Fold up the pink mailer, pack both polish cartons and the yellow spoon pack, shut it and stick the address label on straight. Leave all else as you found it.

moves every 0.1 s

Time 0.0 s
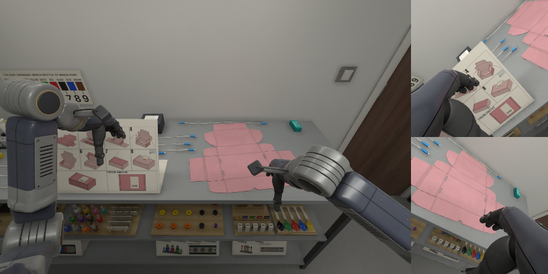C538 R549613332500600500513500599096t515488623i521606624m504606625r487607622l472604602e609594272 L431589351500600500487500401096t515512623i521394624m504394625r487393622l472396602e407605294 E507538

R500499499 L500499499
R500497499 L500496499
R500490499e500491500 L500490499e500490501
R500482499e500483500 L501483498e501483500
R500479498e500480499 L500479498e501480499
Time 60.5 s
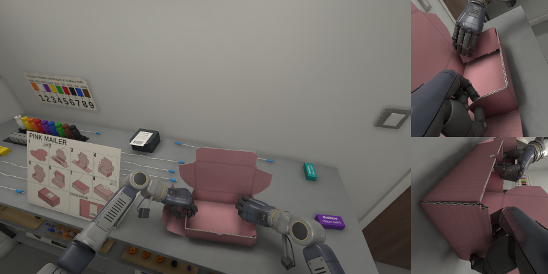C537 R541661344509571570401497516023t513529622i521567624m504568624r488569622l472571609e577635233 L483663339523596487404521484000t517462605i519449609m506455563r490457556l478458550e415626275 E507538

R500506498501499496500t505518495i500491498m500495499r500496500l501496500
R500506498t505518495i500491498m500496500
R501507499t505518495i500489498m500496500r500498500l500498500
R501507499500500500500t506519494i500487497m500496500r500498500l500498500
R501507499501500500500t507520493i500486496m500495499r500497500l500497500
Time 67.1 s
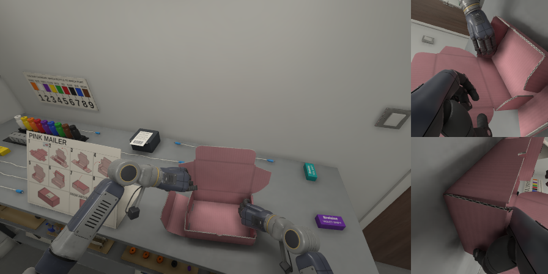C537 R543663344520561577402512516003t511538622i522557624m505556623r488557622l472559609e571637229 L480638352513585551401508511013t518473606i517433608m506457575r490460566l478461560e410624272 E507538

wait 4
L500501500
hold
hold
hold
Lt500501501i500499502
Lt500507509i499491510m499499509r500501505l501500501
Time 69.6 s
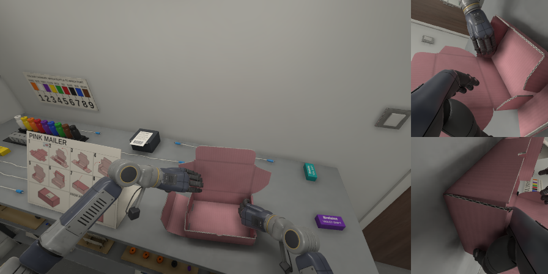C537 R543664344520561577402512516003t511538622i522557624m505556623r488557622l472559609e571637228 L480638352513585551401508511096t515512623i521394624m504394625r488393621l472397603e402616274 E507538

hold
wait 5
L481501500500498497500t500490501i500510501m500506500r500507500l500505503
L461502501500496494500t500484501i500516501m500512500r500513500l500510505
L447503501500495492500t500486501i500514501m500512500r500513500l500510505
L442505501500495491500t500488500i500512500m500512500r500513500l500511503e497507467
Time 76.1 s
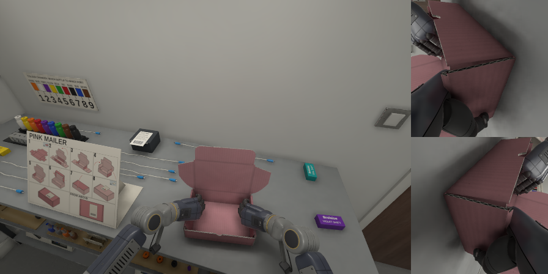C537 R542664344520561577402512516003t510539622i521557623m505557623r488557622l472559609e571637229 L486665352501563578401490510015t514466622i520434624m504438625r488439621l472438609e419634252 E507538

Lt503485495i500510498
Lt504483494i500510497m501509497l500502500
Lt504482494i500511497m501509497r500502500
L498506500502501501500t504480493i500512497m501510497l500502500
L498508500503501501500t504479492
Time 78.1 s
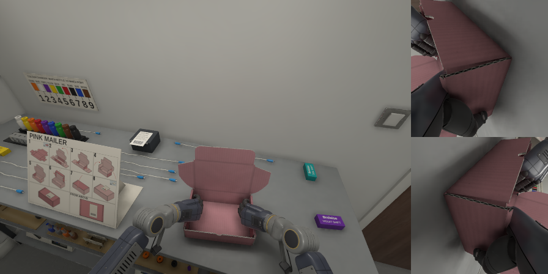C537 R542664344519561577402512516003t510539622i521558623m505557623r488557622l472559609e570637229 L485665352496561579402483508004t513462622i520443624m503444626r488446621l473445609e422635251 E507538

L501517500510505507500t507464480i500518491
L501519500511505507500
L501520500
L500521499508503503500e494498493
L500522499
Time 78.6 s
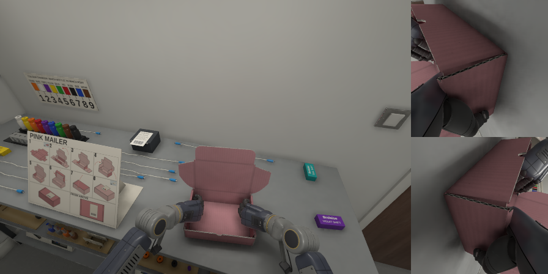C537 R543664344520561577402512516003t510539622i521558623m505557623r488557622l472559609e571637229 L485665352494556583403476509004t516462622i526442624m503445625r488448620l473445609e424636250 E507538

hold
hold
L500523499508502505500
L500524499509503506500
L500525499508503506500
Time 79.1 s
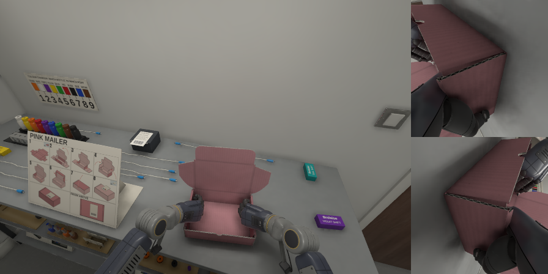C537 R543664345520561577402512516003t510539622i521558623m505557623r488557622l472559609e571637230 L486665352495554584404475510003t518462622i526442624m503446625r488448620l473445609e424636250 E507538

L499525498507502505500
Rt508533482i499481492m500491496 L499521498504501501500
L499515499500500497500
Ri498480491 L499510500497499494500
Rt508534481i495479489 L499503501496499490500
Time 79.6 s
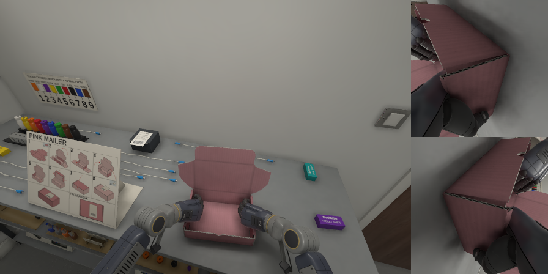C537 R542663344519561577402511516003t511539622i523557624m505557623r488557622l472559609e570637229 L485665351496561579402481510003t515463623i526443624m503446625r488448620l473445609e423635251 E507538

Ri497480490 L499502501498500492500
Rt510533482i501483492 Le499499497
Ri498481491
Li494517492
Rt508529485i502485493m500492496 Lt505468483i494516493m502511495
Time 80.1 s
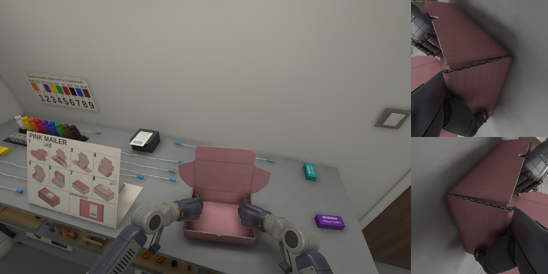C537 R542664344519562576402512516003t509539621i516557623m505557623r488557622l472559609e571637229 L485665352500562578401487510003t515463622i525443624m503445625r488446620l473445609e421635251 E507538

R499504501498499502500t504513496i503493498m500497499 L500502500498500497500t502486495i498506498m501505498r500501500
R498502502496499506500t501500500i502501500m501500500r500501500 L500500501496500494500t500501500i502500500m499500500r500499500
R497500502495499507500t500498500i500502500m500502500r500502500l500502500 L501498501495500494500t500502500i503498500m499498500r500498500l500498500
R497498502496499506500t500498499i500504500m500503500r500504500l500504500e506499508 L502496500495500495500t500502500i502496500m499497500r500497500l500496500
R498498500497500503500t501498499i499504500m500504500r500505500l500505500 L502496499t500502499i502495500m500496499r500496500l500495500
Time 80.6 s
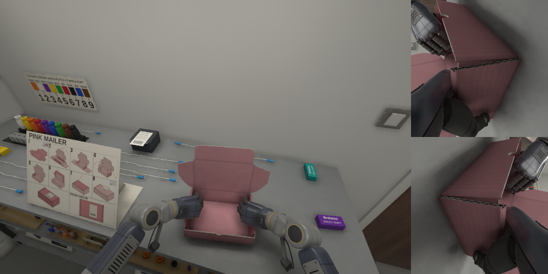C538 R541663344513567573401504514011t509534622i519560624m505559623r488559622l472561609e574636231 L486664351504568573401495510011t515468623i526441624m503443625r487444620l473443609e420634252 E507538

R499498498499500501500t503489501i500512501m500512501r500510500l500512500 L501497498t500508500i500488501m500486500r500487501l500488500
Rt505485502i501516501m500516501r500510500l499513500 L500498498500500499500t500513500i498482501m501483500r500488501l500484500
Rt505486502i503516501m499511501r500510500l500510500 Lt500512501i494482500m501488500r500488501
Rt503494501i503512500m499503501 Lt500506501i494487500r500493500l500492500
Rt501500501i503506500 Lt500500501i494493499r500495500
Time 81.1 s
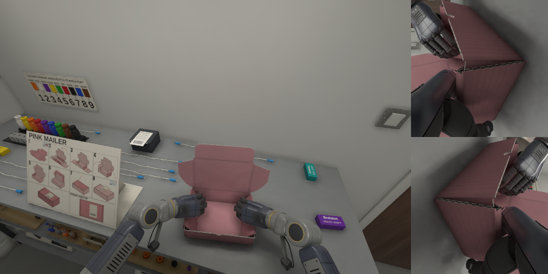C537 R541663344512568572401503514044t515518624i521581625m504574625r488573622l472575610e574637232 L486663351505568573401496510044t515481624i522418625m504426625r487429622l472426610e420634253 E507538

Rt500502500i502502500 Li496498499
Ri500495500 Li500505500
R500500500499500501500t500506500m501500500r500495500l500496500 L499500500500500499500t500494500m501500500r500505500l500503500
R500500502499500503500t500504500i499495500m501500500 L498499501499500497500i502505501r500505500
R500500503500500503500t500504500i499501500m500501500r500495500l500496500 L497500502t500495500i501499501r500505500l500504500
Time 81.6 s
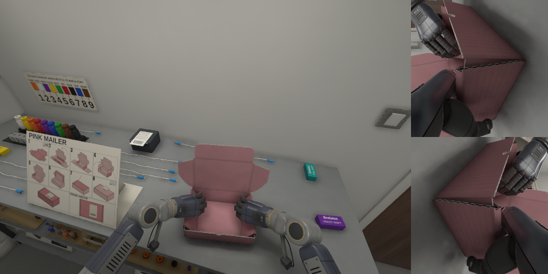C537 R541663345511569572401502514039t515523624i522580625m504574625r488571622l472573610e575636233 L486663351506568573401498510039t515477625i520419625m504426625r487429621l472426610e420634253 E507538

R501501501t500504500m499500500r500495500l500495500 L498501501500500499500t500496500r500505500l500504500
R501502499502500499500r500495500l500495500 L498502499502500500500t500496500r500505500l500504500
R501502498502500497500t500503500r500495500l501494500 L499503498503500502500t500496500r500505500l500505500
R501502498502499496500t500504500r500500499l501494500 L499502499503500504500t500496500m500500501r501500500l500506500
R501503499502500495500r500500499l500494500 L500503499502500505500t499496500r500499500l500506500
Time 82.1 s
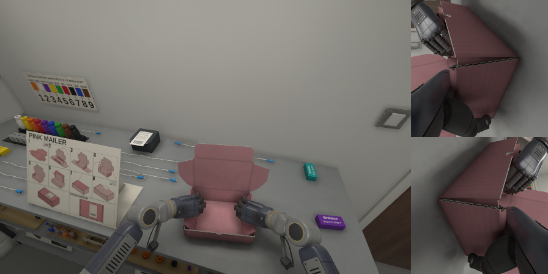C537 R541664345512567574401503513034t515528624i521581625m503574625r487566622l473565610e574636232 L485664352505566575401496510033t516470625i521418626m504425625r487434622l472433610e420634252 E507538

R500504499502500495500t500504500l500494500 L500504499502500504500t499496500l501506500
R500504499502500497500t500503500l500494500 L500504499503500503500t500496500l501506500
R500504499502500497500t500503500l500494500 L499504499503500502500t500496500l500506500
R500503499501500497500t500503500l500494500 L500504499503500502500t500496500l500506499
R500503499501500498500t500503500 L500505499t501494498i500503500m500503499r500494500l500484499
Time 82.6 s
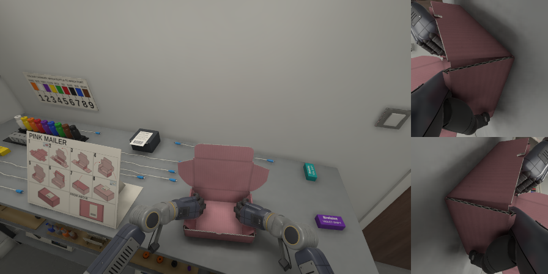C537 R541665345516563576401509514030t515533624i521581625m503574625r487566621l472555610e572637231 L485665352501564577401491509029t515465625i521418626m504425626r487433622l472443610e421634251 E507538

Rt500501500 L500505499502501501500t501488495i500508499m500506498
Rt500505498i500496500m501497499r500506500l501520499 Lt502482492i500511499m500507498
Rt501513496i500492500m501495499
Rt502518493i500489499m501494498 Lt502482494m500506499r501503499l500500501
Rr500501500 Ll500501500
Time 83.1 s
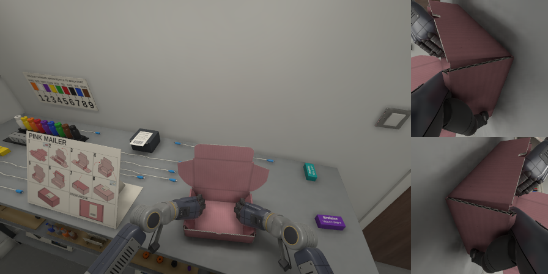C537 R541665345517563575402510514024t515536624i521578625m504573625r487572621l472571609e571637231 L484665352500564577401489509023t515463623i521422625m504428625r487427622l472425609e422635251 E507538

Rt502517494i500491499m500494499r500498500l500499500 Lt503483494
Ri500492499l500499500
R499502500t503520492i500490499m500494499r500497500 Lt503479491i500509498m500506498
R499502502502498500500t504526488i500487498m500492498r500496499l500498500 L501504500503501499500t505473487i500513497m500508497r500501500
R499503503502497500500t504527487i500486497r500498500 L501505501t505472486
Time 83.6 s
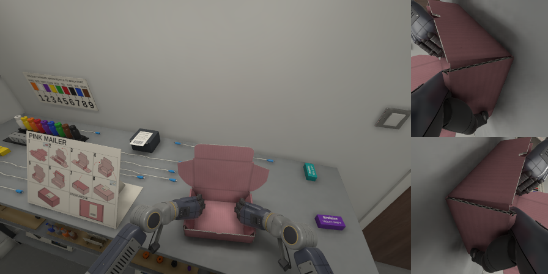C537 R542665346518564575402511514020t515537623i521575625m504570625r487569621l473572609e572637232 L484665352499564577401489508020t515462623i521424625m504429625r488431621l472427609e422635251 E507538

R499504503503497499500t504529486i499486497m500492497r500497500 L502506501504502500500t505471486i500513498m500509498r500503500l500501500
R499506503503498498500r500499500l500498500 L502507500505502501500
R499507503503498498500m500493498r500501500l500499500 L502509500505502502500
R498507502504497499500r500503500 L502509500505503502500t504472486r499498500
R498508503504497499500t503528487r500502500l500501500 Li499513497r499496501
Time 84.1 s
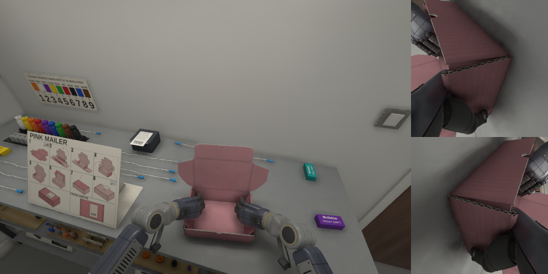C537 R542665346519562576402514514018t516538623i521574625m504569625r487568621l472570609e572637232 L484665353497563578401486507018t515460623i521425625m504430625r488433621l472427609e423635251 E507538

R498508503r500499500 Lr500497501
Rr500497499 Lr500501500
L503509501
Rr500499500l500499500
hold
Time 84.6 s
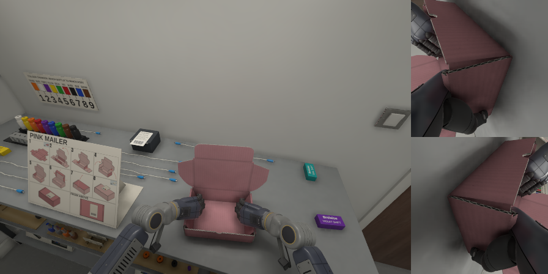C537 R542665346520562576402514514018t515538623i520574625m504569625r487566621l472571609e572637233 L484665353497563577401486507018t514461623i521425625m504430625r487432621l472427609e424635252 E507538

R498507503t504532483i500484496m501492497 L502508501505502499500t503479490i500509498m501506498r500499500
R498505503503498502500t505537478i500481495m501490496r500502500 L502505501502502496500t501493498i500503500m500502500
R498503503501498504500t506538477i500480495l500501500 L502500501499502492500t500501500i500499500m500499500l500499500
R498501503t506539477m500489497r500498500l500499500 L501494502496502489500t501501500i500498500m500498500r500498500l500497500
R498500502503498500500r501496499 L501488502495501488500t501501499i500496500m500496500r500497500l500496500
